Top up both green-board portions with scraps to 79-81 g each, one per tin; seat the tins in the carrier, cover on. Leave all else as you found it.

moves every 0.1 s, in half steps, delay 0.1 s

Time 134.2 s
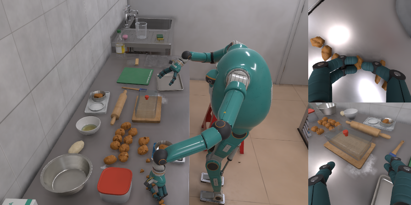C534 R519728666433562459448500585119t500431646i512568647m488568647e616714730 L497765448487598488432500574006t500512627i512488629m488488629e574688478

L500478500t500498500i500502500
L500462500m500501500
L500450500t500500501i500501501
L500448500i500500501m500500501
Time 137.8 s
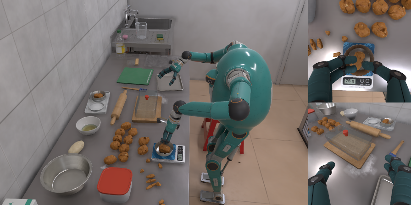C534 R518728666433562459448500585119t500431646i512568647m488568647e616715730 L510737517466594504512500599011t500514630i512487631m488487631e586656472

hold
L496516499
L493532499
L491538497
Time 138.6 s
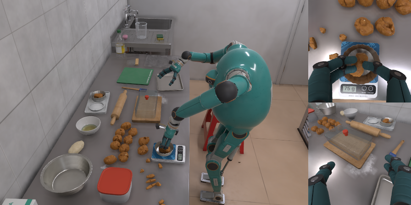C534 R518728666433562459448500585119t500431646i512568647m488568647e616715731 L509748516466594504512500599012t500515630i512486631m488486631e572639485

Le494498506
hold
L501500501
hold
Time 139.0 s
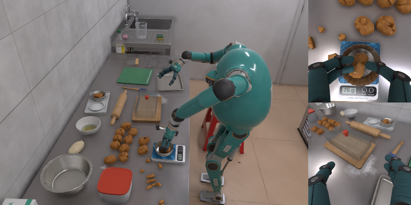C534 R519728666433562459448500585119t500431646i512568647m488568647e616715731 L509748516466594504512500599024t500521630i512480631m488480631e571639485

hold
hold
L500496500
L499480499e528516477
L500464500t500503500i500496500m500496500e560560441
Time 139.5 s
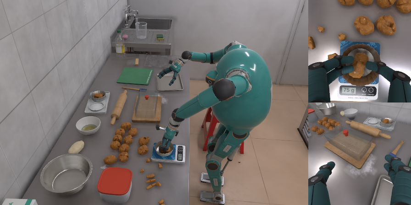C534 R518728666433562459448500585119t500431646i512568647m488568647e616715730 L509747516466594504512500599024t500521630i512480631m488480631e573640483

L507458501t500506500i500494500m500494500e580604430
L514462500e567598448
L514462494
L513462498
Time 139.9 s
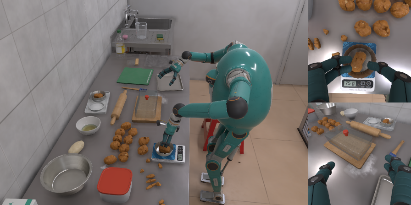C534 R519728666433562458448500585119t500431646i512568647m488568647e616715730 L510739516466594505512499599035t500526630i512475631m488475631e588659471

L513466498
L507478499
hold
hold
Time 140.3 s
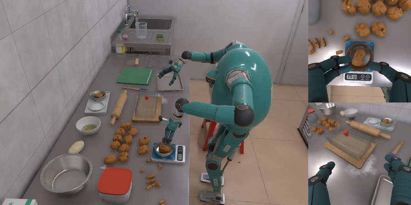C534 R519728666433562459448500585119t500431646i512568647m488568647e616715730 L512733515466594504512500599036t500527630i512474631m488474631e592662470

hold
hold
hold
L498500482501504504500t500498500i500502500m500501500
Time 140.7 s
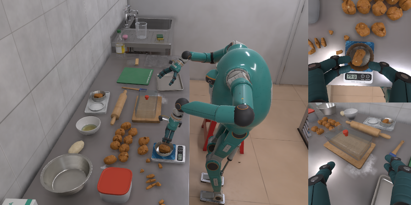C534 R519728666433562459448500585119t500431646i512568647m488568647e616715730 L512733516466594504512500599036t500527630i512474631m488474631e591662470

L495500459502508510500
L492498434503512514500
L489496417504516518500m500501500
L488498404503518517500
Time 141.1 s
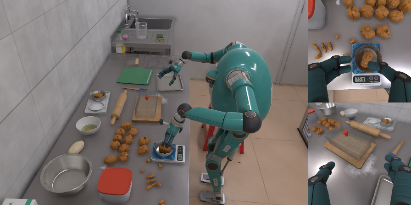C534 R519728666433562458448500585119t500431646i512568647m488568647e616715730 L510732502457590510521499598033t500525630i512476631m488475631e604673468

L486498403500518511500
L485496401497520500500
L484500403493520490500
L484512414491520483500
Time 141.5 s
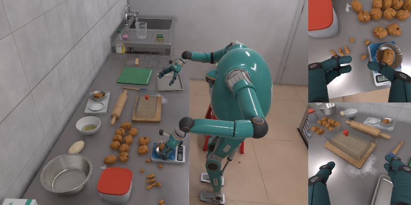C534 R519728666433562459448500585119t500431646i512568647m488568647e616715730 L507732481458590515534500594033t500525630i512476631m488475631e606676468

L485524427490518479500
L487534442487516476500
L488542455486514472500
L493544462487512473500
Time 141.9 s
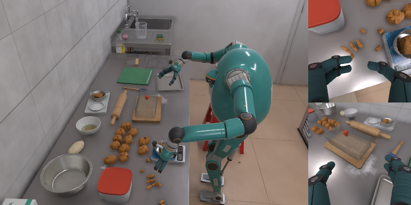C534 R519728666433562459448500585119t500431646i512568647m488568647e616715730 L505739467478597511546500589033t500525630i512476631m488475631e591671470

L493542468487510476500
L496534476490508482500
L496522484494504489500
L499512493497502494500
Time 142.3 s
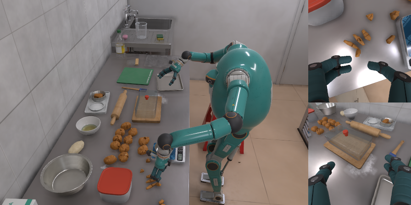C534 R518728666433562459448500585119t500431646i512568647m488568647e616715730 L504746461492600506551499586033t500525630i512476631m488475631e581674473

hold
L501502501
hold
L500504500
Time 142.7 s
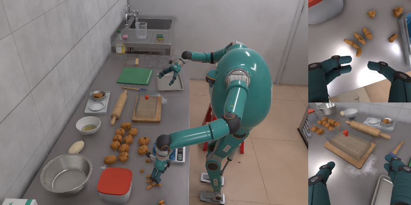C534 R519728666433562459448500585119t500431646i512568647m488568647e616715730 L504747461493600505551499586033t500525630i512476631m488475631e580675473

L497518500t500498499i500502499m500502499
L496536501500502500500t500501500i500501500m500501500
L494552503t500498499i500502499m500502499
L494562503499502501500t500500501i500499500m500500501
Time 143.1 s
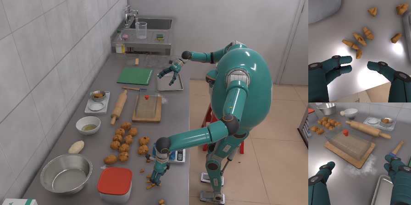C534 R519728666433562459448500585119t500431646i512568647m488568647e616715730 L503754461493600505552499585031t500525629i512477630m488476630e579680474

L497554503i500499500m500500501
L500538500i500499500m500500501
L500526500
L500520500m500500499
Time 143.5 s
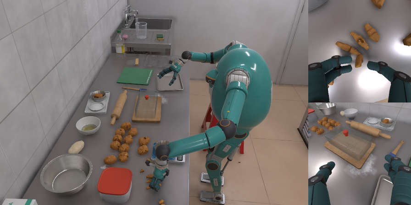C534 R519728666433562459448500585119t500431646i512568647m488568647e616715730 L503763462492600505553500585031t500525630i512476630m488477631e578686475

L500512500
hold
Lt500500499
Lt500498499i500503500m500502500
Li500501500m500501500
Lt500496498i500503499m500503499
Lt500494498i500504499m500504499
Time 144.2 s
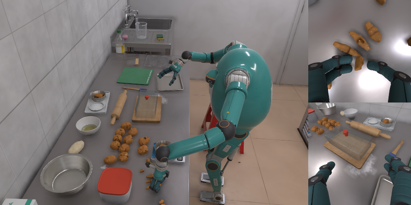C534 R519728666433562459448500585119t500431646i512568647m488568647e616715730 L503765462492600505553500585028t500523629i512478630m488478630e578687475

Lt500496499i500503499m500503499
Lt500502501i500499501m500499501
Lt500501501i500501501m500501501
Lt500501501
Lt500499500m500501500
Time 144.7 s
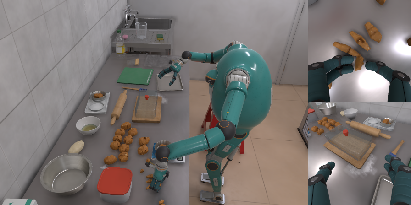C534 R519728666433562459448500585119t500431646i512568647m488568647e616715730 L503765462492600505553500585023t500520629i512481631m488481630e578686475

Lt500500501i500500501
Lt500498500i500501500m500501500
Lt500497500i500503500m500503500
Lt500499499i500502499m500501500
Lt500498501i500502500m500502501
Lt500499500i500501500m500501500
Lt500498500i500503500m500503500
Lt500500499i500501500m500501500
Lt500497499i500503499m500503499
Lt500498500i500501500m500502500
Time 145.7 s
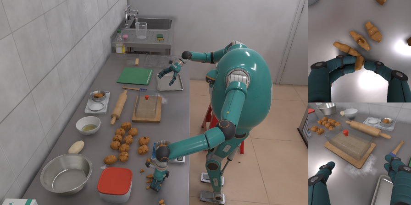C534 R519728666433562459448500585119t500431646i512568647m488568647e616715730 L503765462492600505553500585013t500516629i512485630m488486630e578686475

Lt500499500m500501500
Lt500498501i500503501m500502501
Lt500499500i500501500m500501500
Lt500497499i500503499m500503499
Lt500495497i500505497m500505497
Lm500505498
Lt500496498
Lt500497499
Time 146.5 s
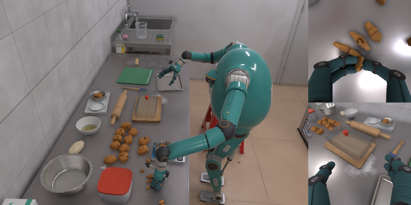C534 R519728666433562459448500585119t500431646i512568647m488568647e616715730 L503765462492600505553500585004t500511627i512490629m488490629e578686475

Li500502500m500502500
L500498500t500498500
L500488500t500499501m500501501
L500476500t500500501i500501500m500500501
L500462500i500501501
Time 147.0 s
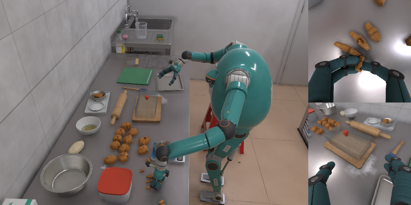C534 R519728666433562459448500585119t500431646i512568647m488568647e616715730 L503762462492600505553500585002t500510628i512490629m488491630e578685475

L500452500t500500501
L500450500
L500456500t500500501
L500476500
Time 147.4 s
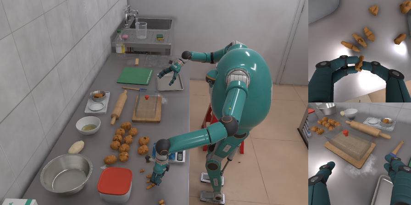C534 R519728666433562459448500585119t500431646i512568647m488568647e616715730 L503752462492600505553500585003t500511629i512491631m488491630e579678474

L500492500
hold
hold
L500480500
L501458501
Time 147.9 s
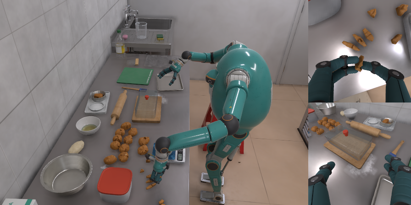C534 R519728666433562459448500585119t500431646i512568647m488568647e616715730 L503751462492600505553500585003t500511629i512491631m488491630e579676473

L503450508503500506500m500500501
L504452518509498511500
Re500498500 L506456528513498518500e548474485
L506458537516498524500e562498485
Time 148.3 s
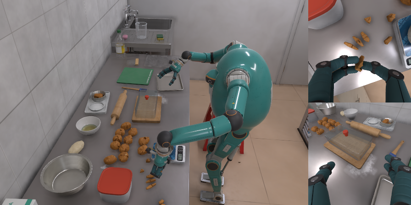C534 R518728666433562458448500585119t500431646i512568647m488568647e616715730 L503740465486599508552500585003t500511629i512491630m488491631e586668471

L509464542516498527500e572522484
L509466548516498530500
L510474555517496531500
L510486566519496530500
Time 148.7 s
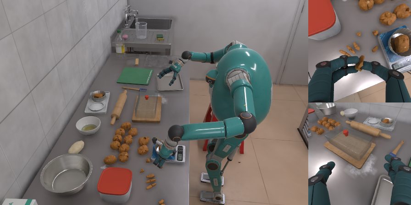C534 R519728666433562458448500585119t500431646i512568647m488568647e616715730 L505732475466592520551501586003t500511629i512491630m488491631e601674468

L512494576516496524500
L512498585510496515500
L511502592501498501500
L509504599493498485500
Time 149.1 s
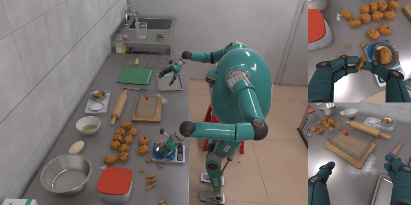C534 R519728666433562459448500585119t500431646i512568647m488568647e616715730 L507731493452584526548500588003t500511629i512491630m488491631e609679468

L508514598488496475500
L508526589487496476500
L508528566490496482500e428438513
L505522544494498486500
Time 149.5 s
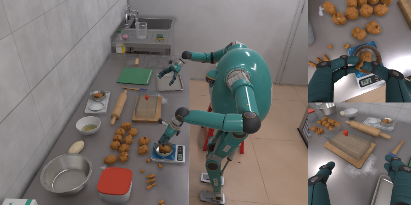C534 R518728666433562459448500585119t500431646i512568647m488568647e616715730 L510735513465592517546500589003t500511629i512491630m488491631e594665469

L504514524
hold
hold
hold
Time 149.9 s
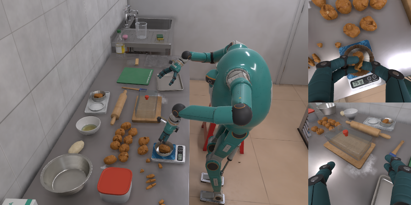C534 R519728666433562459448500585119t500431646i512568647m488568647e616714730 L510738517469594516545500589003t500511629i512491630m488491631e590661471

hold
L496516499
L493532499
L493536499
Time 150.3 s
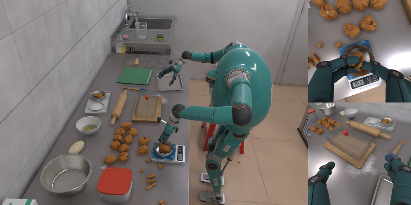C534 R519728666433562459448500585119t500431646i512568647m488568647e616714730 L510740517469594516545500589003t500511629i512491630m488491631e587660471

L494536497
L497530497
L499524499e489500503
L500514500t500502500i500498500m500498500e492498503
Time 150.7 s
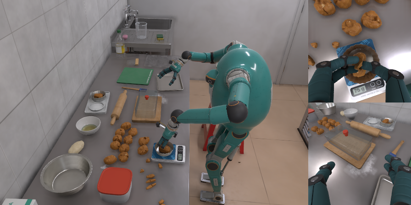C534 R519728666433562459448500585119t500431646i512568647m488568647e616715730 L509747516469594516545500589003t500511629i512491630m488491631e584659473

Lt500506500i500493500m500493500
Lt500509500i500491500m500491500
Li500492500m500492500
hold
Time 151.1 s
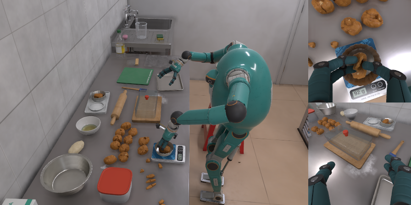C534 R519728666433562459448500585119t500431646i512568647m488568647e616715730 L509748516469594516545500589015t500517629i512485630m488485631e583659473

hold
hold
L500498500
L501482499499498499500
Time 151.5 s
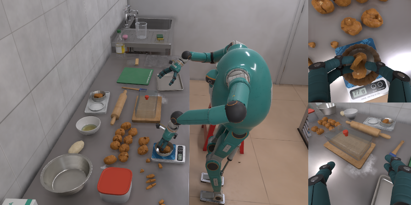C534 R519728666433562459448500585119t500431646i512568647m488568647e616715730 L509748516469594516545500589022t500520629i512481630m488481631e583659473

L503464500t500503500i500496500m500496500
L508448500500500500500t500507500i500493500m500493500
L514442494i500493500
L514450489
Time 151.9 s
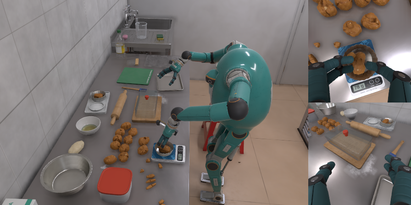C534 R518728666433562458448500585119t500431646i512568647m488568647e616715730 L510739516470594515545500589029t500524629i512477631m488477631e590659471

L511462491
L506480497
hold
L500500500
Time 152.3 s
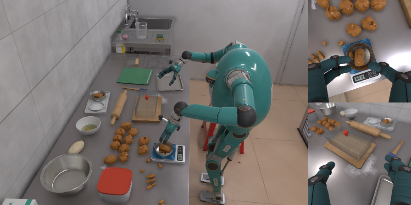C534 R519728666433562459448500585119t500431646i512568647m488568647e616715730 L512733515469594515545500589036t500527629i512474631m488475631e594663469

hold
L503500500t500503500i500497500m500496500
L513498498501494501500t500508504i500488507m500488507
L528494494501488504500t500513512i500481516m500481516
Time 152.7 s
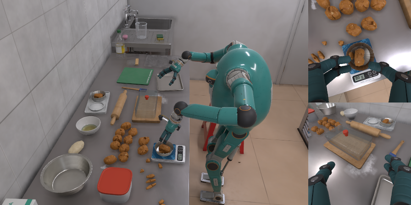C534 R519728666433562459448500585119t500431646i512568647m488568647e616715730 L513733515469594515544500590038t500528629i512473631m488473631e595664469

L542492491501484507500t500525515i500476514m500476514
L549490490503480508500t500528512i500477509m500477509
L542492491503482506500t500527506i500476503m500476502
L531496494501488504500t500519502i500483501
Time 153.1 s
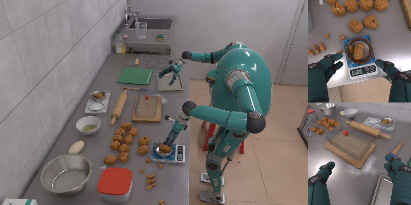C534 R519728666433562458448500585119t500431646i512568647m488568647e616715730 L522731513463592513532500595092t500555645i512446646m488446647e609672467

L514498497t500511500i500489500
Lm500496500
hold
hold
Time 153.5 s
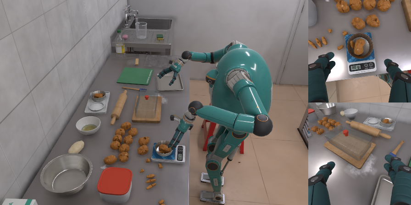C534 R519728666433562459448500585119t500431646i512568647m488568647e616715730 L525730512461591512529500596121t500570646i512431647m488432647e612673467

hold
hold
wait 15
L501512496503504506500
L503524491506506511500e534520503
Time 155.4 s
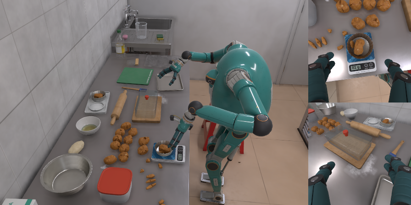C534 R519728666433562459448500585119t500431646i512568647m488568647e616715730 L524730512460591512530500596122t500570646i512431647m488432647e613674467

L506534486507510518500
L507542482509514523500
L507548482510516524500
L506548483509516525500
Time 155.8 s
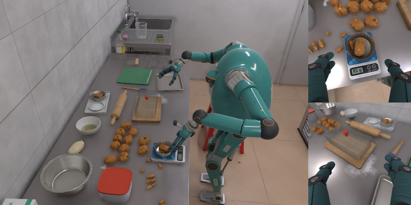C534 R519728666433562458448500585119t500431646i512568647m488568647e616715730 L525739509450584521538499593122t500570646i512431647m488432647e626683469

L504550487507512521500
L504552490504506513500
L500548494
L499540499501502501500
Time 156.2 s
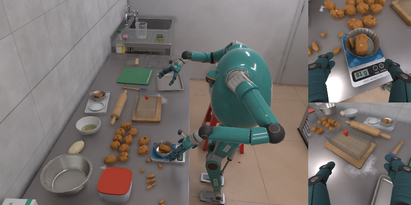C534 R519728666433562459448500585119t500431646i512568647m488568647e616715730 L526750506441576529545500590122t500570646i512431647m488432647e631690472

L500532500
L500526500
L501518499
L501512499
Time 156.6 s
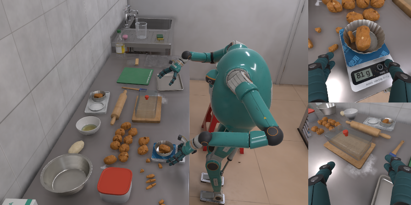C534 R519728666433562459448500585119t500431646i512568647m488568647e616715730 L526756506441575530545500589122t500570646i512431647m488432647e631693473

L500510500
L500508500
L500508500t500499500
L500504500
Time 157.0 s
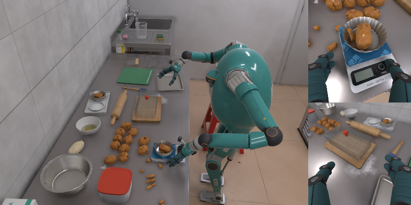C534 R519728666433562459448500585119t500431646i512568647m488568647e616714730 L526757506441575531545499589122t500571645i512431647m488432647e631694473

L501488501
L500468500
L497446506
L496436513
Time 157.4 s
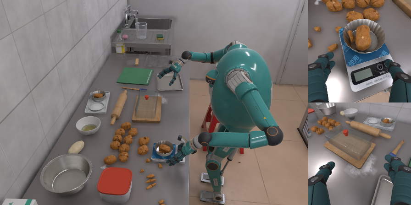C534 R518728666433562459448500585119t500431646i512568647m488568647e616715730 L526753506442575530545499589121t500570645i512431647m488432647e631690472

L490434524
L486436531
L486448528
L492466520
